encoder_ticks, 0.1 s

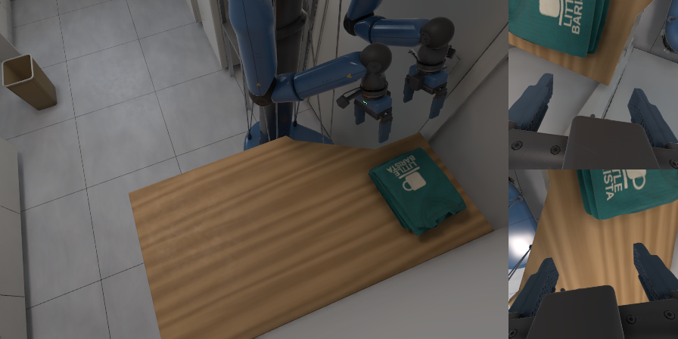R joints -47 -3 129 -15 -111 -45, 359 5 212, 34 1 -94, 94 -9 34, 94. L joints -7 -14 140 -2 -106 -90, 377 185 212, 34 -1 -94, -94 10 -34, 94. Torso joints 762. Base. Camera 615 -528 987, -39 20 -90, 53 85 -4
1511,2017,3520,1876,781,1536,94,1965,1884,3646,2027,837,1029,94,762,0,0,2048

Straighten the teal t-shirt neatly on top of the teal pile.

done
